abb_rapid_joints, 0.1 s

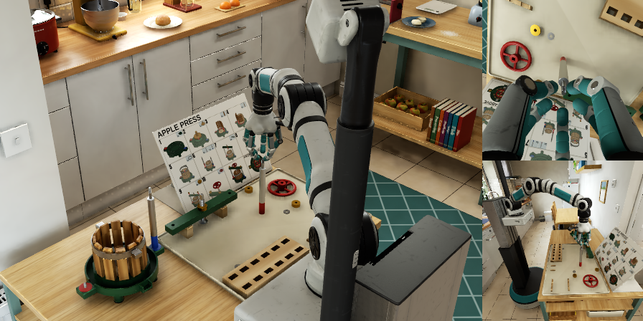R joints 34 60 51 0 69 -90, 652 -406 237, 0 0 -100, 57 82 0, 31, tips 0 -24 147, 22 -8 146, 14 19 146, -14 19 146, -22 -7 146. Torso joints 864. Base. Camera -493 864 1251, 60 -61 -52, -72 -70 0
MoveAbsJ [34.4,59.7,50.9,-0.1,69.5,-89.7], vmax, fine, tool0;
g_MoveTo 31.3;
Set_thumb [0.0,-23.8,147.1];
Set_index [22.2,-7.5,146.3];
Set_middle [13.9,18.9,146.2];
Set_ring [-13.9,19.1,146.2];
Set_little [-22.5,-7.3,146.1];
Set_torso [863.5];
Set_base [0.0,0.0,0.0];

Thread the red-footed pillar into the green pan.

MoveAbsJ [34.5,60.3,51.2,-0.1,68.5,-89.7], vmax, fine, tool0;
g_MoveTo 31.9;
Set_thumb [0.0,-24.4,146.8];
Set_index [22.7,-7.5,146.2];
Set_middle [14.2,19.2,146.4];
Set_ring [-14.2,19.2,146.2];
Set_little [-23.0,-7.3,146.3];
Set_base [-0.1,-0.1,0.0];
